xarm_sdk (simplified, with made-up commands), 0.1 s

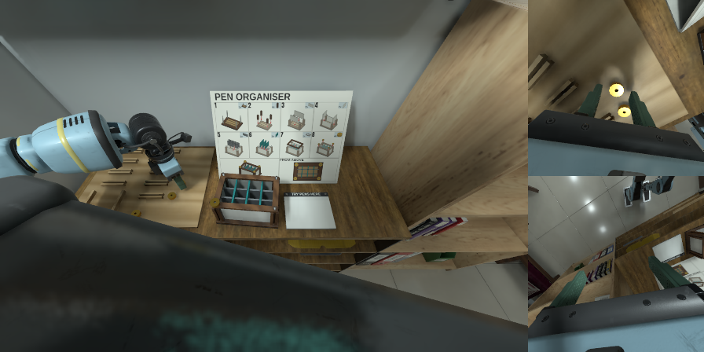R 290 -321 359, 0 0 -100, 0 100 0, 110. L 411 390 38, -1 0 -100, -60 -80 0, 48. Base. Head 15 53. Camera 141 19 542, 58 15 -80, 26 -97 0
right.set_servo_cartesian([289.6, -320.6, 359.3, 180.0, 0.0, 180.0])
right.set_gripper_position(850)
left.set_servo_cartesian([410.9, 390.2, 37.9, 179.7, 0.5, -36.9])
left.set_gripper_position(373)
base.move(0.0, 0.0, 0.0)
head.move(14.9, 53.3)

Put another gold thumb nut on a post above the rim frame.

left.set_servo_cartesian([410.9, 390.2, 24.9, 179.8, 0.5, -36.9])
base.move(0.0, 0.1, 0.0)
